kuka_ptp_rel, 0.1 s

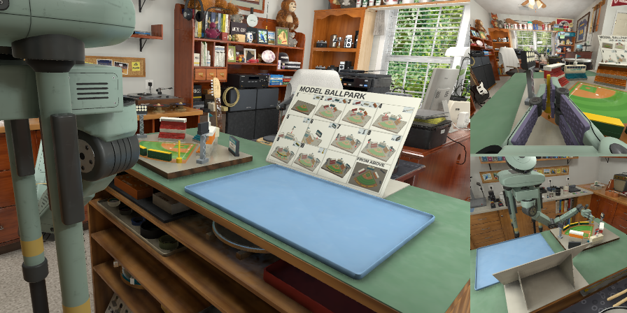R joints -110 42 38 94 71 74 53, 531 498 85, 99 -16 0, -16 -99 0, 4. Torso joints 608. Base. Camera -66 -699 349, 67 69 -27, 73 -68 5

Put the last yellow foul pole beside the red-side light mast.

PTP_REL {A1 -0.01, A2 -0.15, A3 0.03, A4 -0.06, A5 0.04, A6 0.05, A7 0.18}
GRIP(0.0)
